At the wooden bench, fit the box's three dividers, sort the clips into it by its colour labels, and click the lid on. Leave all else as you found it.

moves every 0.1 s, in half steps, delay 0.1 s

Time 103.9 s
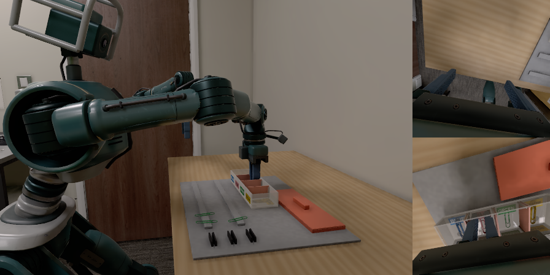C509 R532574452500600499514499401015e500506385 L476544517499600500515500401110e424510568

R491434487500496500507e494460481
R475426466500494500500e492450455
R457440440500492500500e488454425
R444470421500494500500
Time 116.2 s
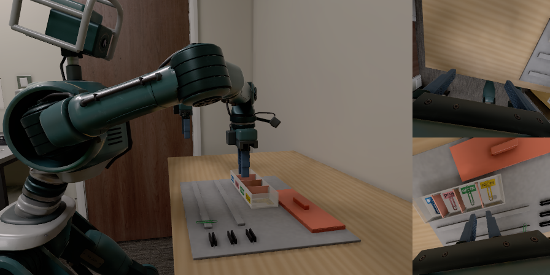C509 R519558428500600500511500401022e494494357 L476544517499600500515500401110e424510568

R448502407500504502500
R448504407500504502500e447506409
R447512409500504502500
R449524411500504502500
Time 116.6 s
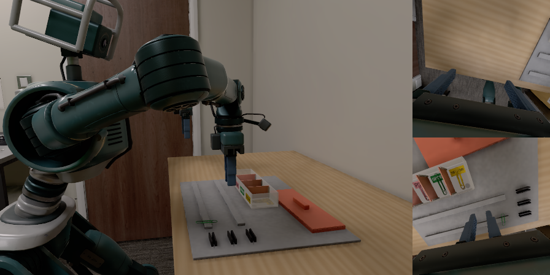C509 R509557409500600500508500400022e485495338 L476544517499600500515500401110e424510568

R461542433
R481558466
R493556489498500500500
R498538498
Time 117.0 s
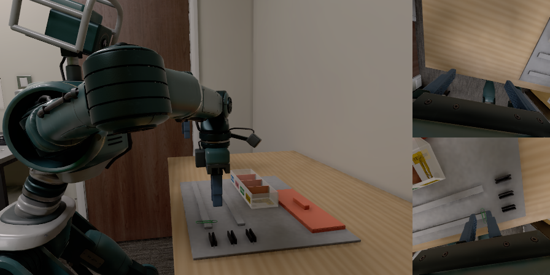C509 R501565395500600501507501400022e475501325 L476544517499600500515500401110e424510568

R500520500
R502510500
hold
R500502500
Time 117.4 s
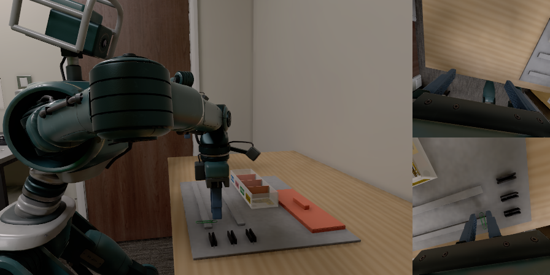C509 R500571395500600500506500400022e476503325 L476544517499600500515500401110e424510568

hold
hold
R500512500
R500522500e504498504
R500522498e504502504
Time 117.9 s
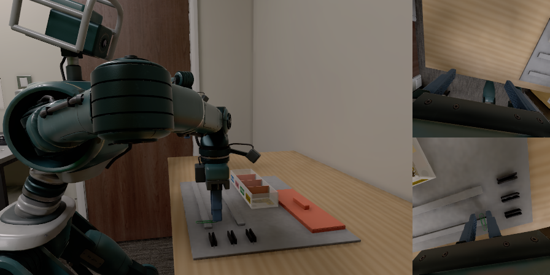C509 R500573395500600500507500400022e476504325 L476544517499600500515501401110e425510568

R502512498
R500506500
hold
hold
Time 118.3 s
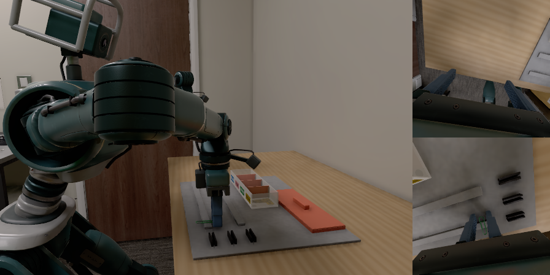C509 R501575395500600500506500400022e477504325 L476544517499600500515501401110e424510568

R500500500500500500486
hold
hold
hold
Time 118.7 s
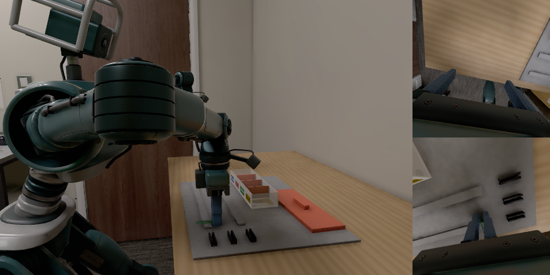C509 R501575395500600500506500400011e477504325 L476544517499600500515501401110e424510568

R500496500
R500472500
R502444504500498500500
R516426521500496500500
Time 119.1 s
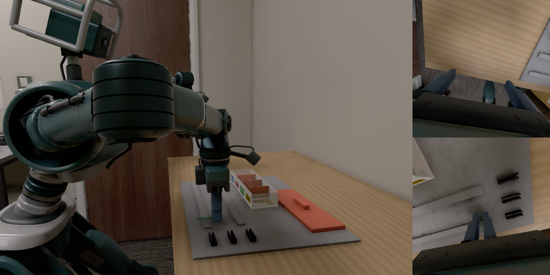C509 R501571395500600500507500400010e477503325 L476544517499600500515501401110e424510568

R533428543500496500500
R553450567500496500500e547464568
R565478584500496500500e557472587
R571494592500496500500
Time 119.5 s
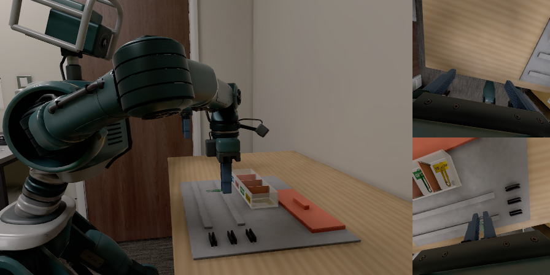C509 R509559405500600500510500400010e481497332 L476544517499600500515501401110e424510568

R571500592500496500500
R571500592500496500500
R571504590500496498500
R569516588500496498500
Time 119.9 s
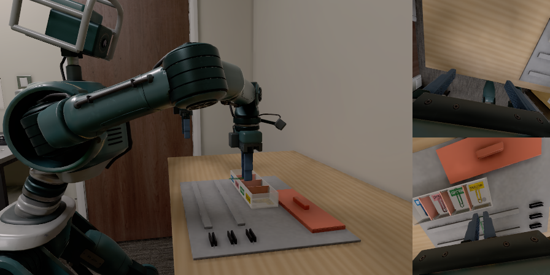C509 R523559424499600500512500401010e493495353 L476544517499600500515501401110e425510568

R562530579500496498500
R540556549
R519574518e510532525
R504562500
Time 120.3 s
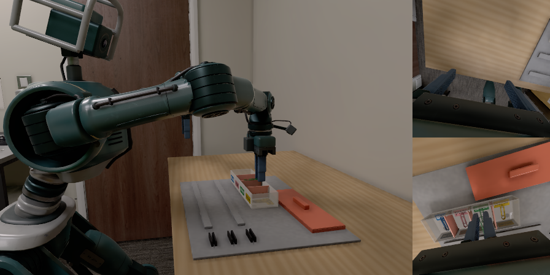C509 R534567438500600499514499401010e499501372 L476544517499600500515501401110e425510568

R500534498
R500514500
hold
hold
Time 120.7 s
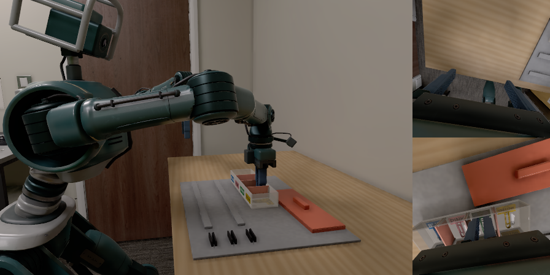C509 R534574438500600500514500401010e499504373 L476544517499600500515501401110e424510568

hold
R500500500500500500505
hold
hold
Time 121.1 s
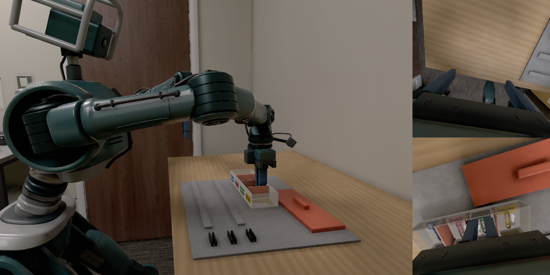C509 R534574438500600500514500401015e499504373 L476544517499600500515500401110e424510568

hold
R500486500
R500462500
R502434498500498500500
R504412496
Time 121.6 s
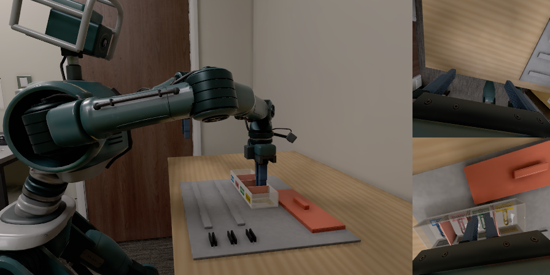C509 R534569438500600500515500401015e499503372 L476544517499600500515500401110e424510568

R518414477500498500540
R542440451500498500540
R562468429500498502540
R569488423500498502540
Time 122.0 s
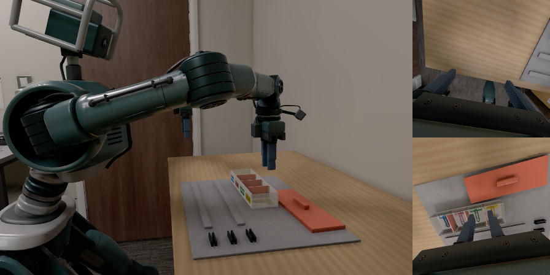C509 R540554431500600500516500401033e497496370 L476544517499600500515500401110e424510568

R567508423500498500536
R562528429500498500500
R547546446500498500500
R522562474
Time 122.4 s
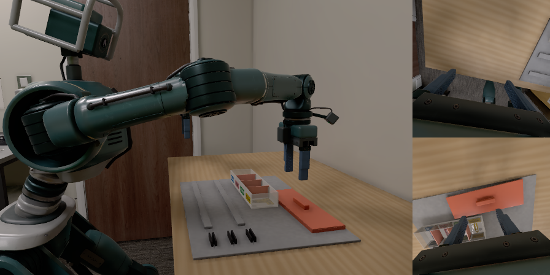C509 R553556416499600500518500402069e498500366 L476544517499600500515501401110e424510568

R504558494e504520498
R500538502
R500516502
hold
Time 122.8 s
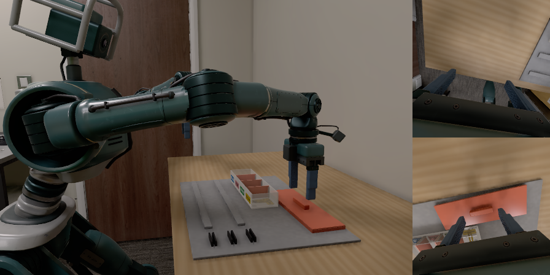C509 R555566414500600500518500402074e498504365 L476544517499600500515500401110e424510568

R500502500
hold
hold
R498522500
R498542500
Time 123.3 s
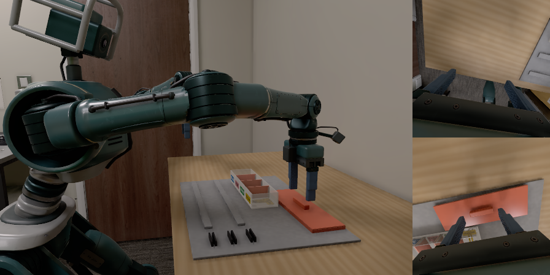C509 R555567414500600500518500402074e498505365 L476544517499600500515500401110e424510568

R500540500
R500520500
hold
hold
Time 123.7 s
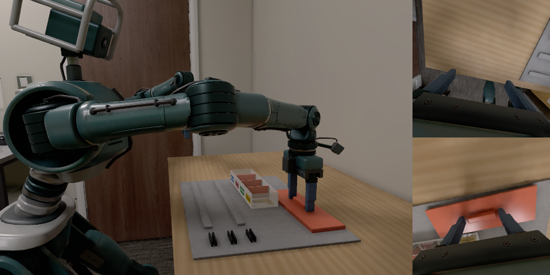C509 R555574414500600500518500402074e499508365 L476544517499600500515500401110e425510568

hold
R500500500500500500460
R500500500500500500460
R500500500500500500460
R500500502500500500460
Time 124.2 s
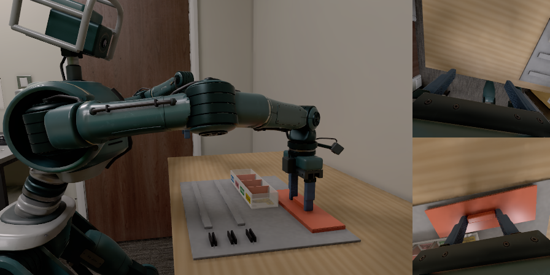C509 R555574414500600500518500402060e499508365 L476544517499600500515501401110e424510568

R500500502500500500490
R500500500500500500490
R500486500500500500490
R500464500
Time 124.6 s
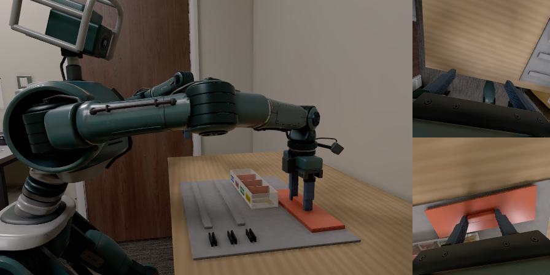C509 R555574414500600500518500402059e499508365 L476544517499600500515500401110e424510568

R500444500
R500436500
R489444513500502500500
R469462536
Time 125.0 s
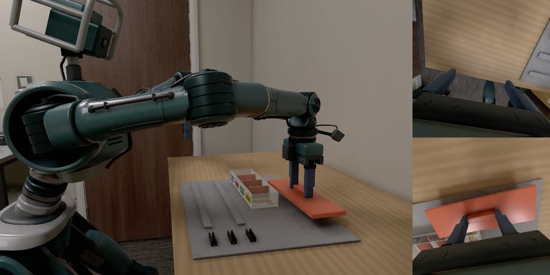C509 R555564414500600500518500402059e498504365 L476544517499600500515501401110e424510568

R447480558500502500500
R436494573500502500500
R429498582500502500500e500482526
R427500584500502500500e499480532
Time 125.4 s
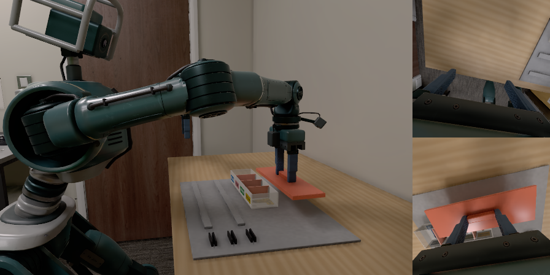C509 R545558424500600500516500401059e498500366 L476544517499600500515501401110e424510568

R431502577500502500500
R436508569
R454512550
R478516524
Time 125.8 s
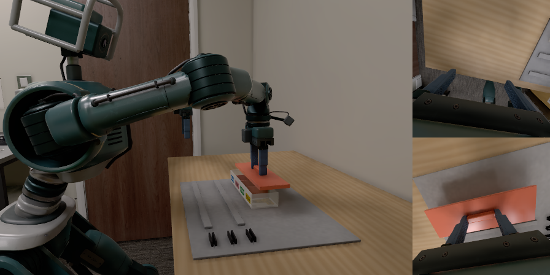C509 R531559441500600500515500401059e498497373 L476544517499600500515501401110e425510568

R493514507
R500508500500502500500
hold
R500498500500500500500
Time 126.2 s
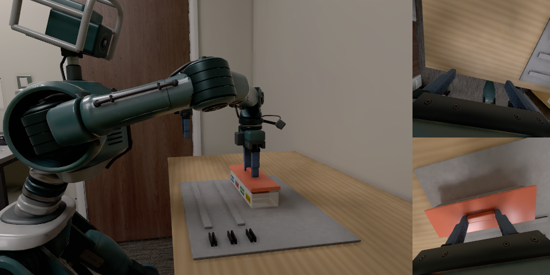C509 R528562444500600500515500401059e498498375 L476544517499600500515501401110e425510568

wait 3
R502504500
R502508498
R500510498
R498510500
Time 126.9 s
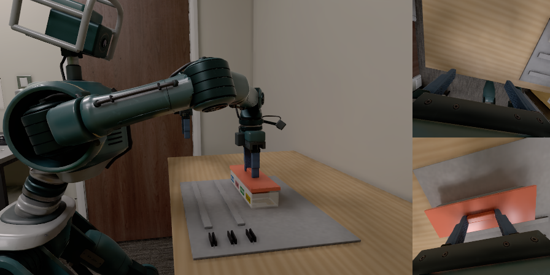C509 R528562444500600500515500401059e498498375 L476544517499600500515500401110e424510568

R500512500
R500516500
R500518500
R500518500
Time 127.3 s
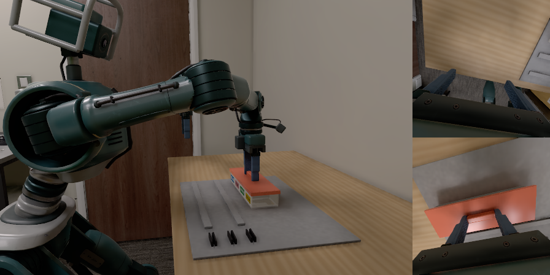C509 R528565444500600500515500401059e499499375 L476544517499600500515500401110e424510568

R500524500
R500528500
R502528500
hold
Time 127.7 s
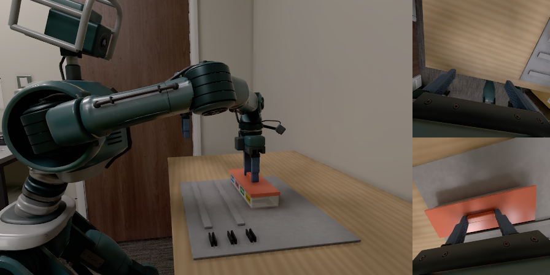C509 R528565444500600500515500401059e499500375 L476544517499600500515500401110e424510568

hold
R500514500
R500502500
R500498500
R502494500
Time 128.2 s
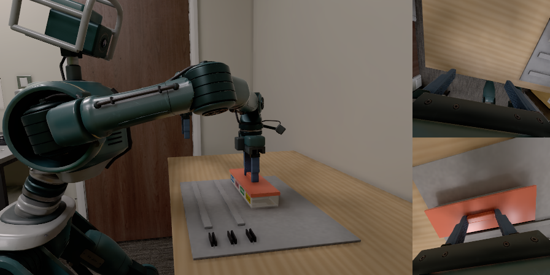C509 R528565444500600500515500401059e499500375 L476545517499600500515501401110e424510568

hold
hold
hold
hold
hold
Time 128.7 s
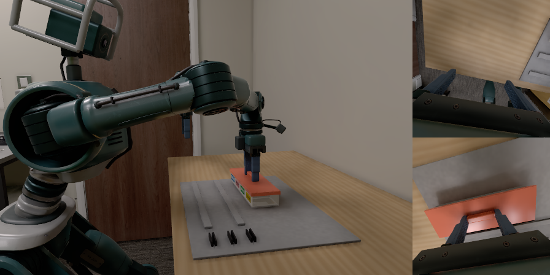C509 R528565444500600500515500401059e499500375 L476544517499600500515501401110e425510568

R498502500
R498504500500500500513
R500504500
hold
hold
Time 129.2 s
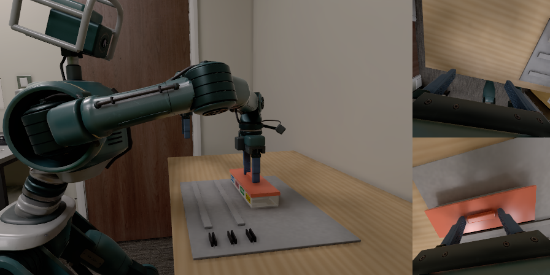C509 R528565444500600500515500401072e499500375 L476544517499600500515501401110e425510568

R500498500
R500478500
R498456498
R489432489
R474420478e484454471
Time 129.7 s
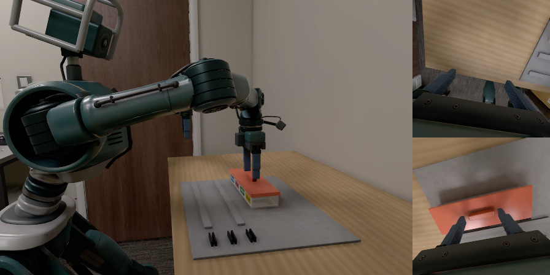C509 R528561444500600500515500401072e498498375 L476544517499600500515500401110e424510568

R459426462e480454452
R446438449e475460436
R439450443
R437456443
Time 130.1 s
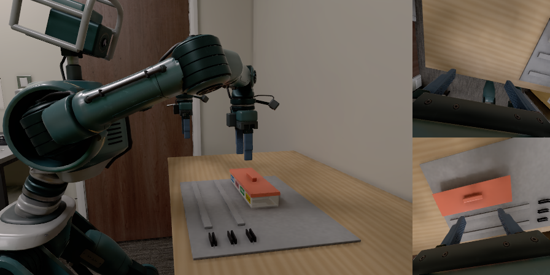C509 R520546437501600500515500401072e494489366 L476544517499600500515500401110e424510568

R444466451
R459476462
R478488480
hold
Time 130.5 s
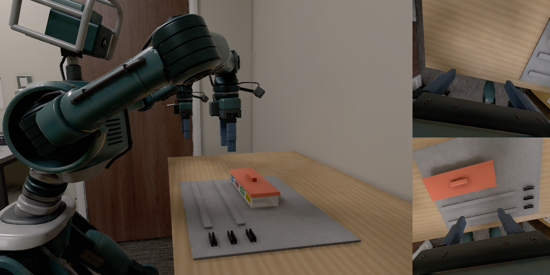C509 R509538426501600500515500401072e489485354 L476544517499600500515500401110e424510568

hold
hold
R500500500
hold
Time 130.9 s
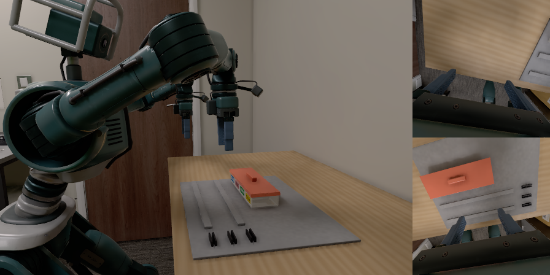C509 R508538426500600500515500401072e489485353 L476544517499600500515500401110e424510568

hold
hold
hold
hold
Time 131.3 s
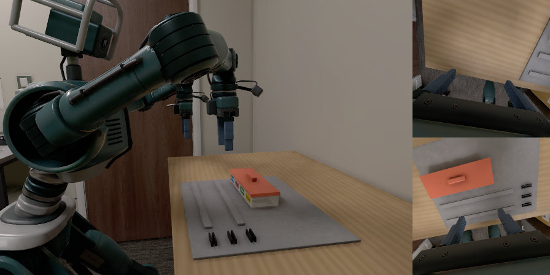C509 R508538426500600500515500401072e489485353 L476544517499600500515501401110e424510568

hold
hold
hold
hold
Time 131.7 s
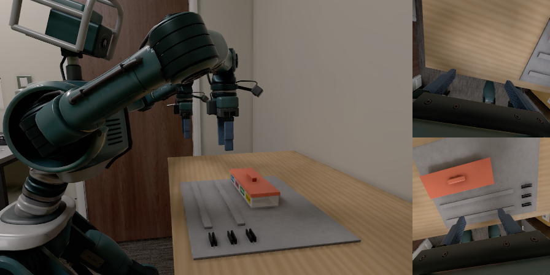C509 R508538426500600500515500401072e489485353 L476544517499600500515501401110e424510568

done
